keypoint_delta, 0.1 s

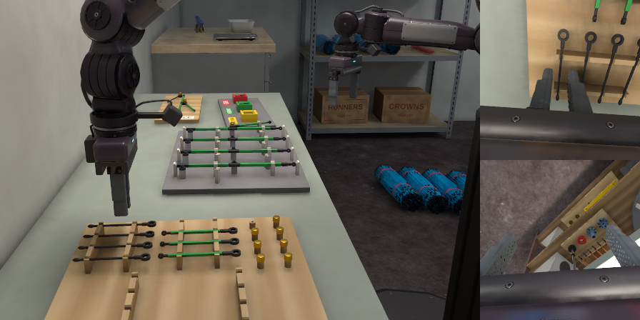R 295 331 1404, 0 100 0, -63 0 -78, 110. L -188 342 723, 0 100 0, 7 0 -100, 18. Base. Camera 412, 0 35 94, 100 0 0

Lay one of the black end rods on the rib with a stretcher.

R500500500501500500501500500 L500507500499499500499500500 B500500500
